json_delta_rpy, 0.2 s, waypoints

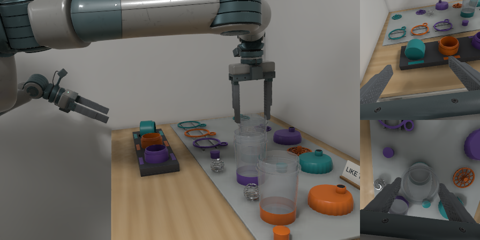R 479 -655 145, 0 0 -100, 48 -88 0, 85. L 528 -105 131, 43 -75 -50, -87 -50 0, 128. Base. Camera -547 -785 427, 91 32 -26, 32 -95 -7

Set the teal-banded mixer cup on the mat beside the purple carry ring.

{"right": {"position": {"x": 1.7, "y": 4.4, "z": 11.5}, "rotation": {"roll": 0.1, "pitch": 0.1, "yaw": 2.8}, "grip": 0.58}, "left": {"position": {"x": -0.1, "y": 0.0, "z": 0.1}}, "base": {"forward": 0.1, "left": 0.0, "turn_left": 0.0}}
